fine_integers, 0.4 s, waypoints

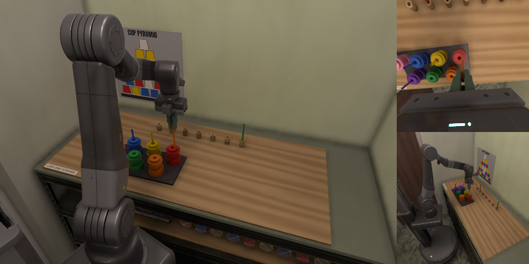R 493 139 217, 0 0 -100, 29 -96 0, 7. Base. Camera -145 -439 826, 65 47 -60, 58 -82 -1
49346,13889,21731,31058,4569,49,704,0,0,0

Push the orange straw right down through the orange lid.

41171,17098,21571,31083,4578,-15,710,5,-3,0
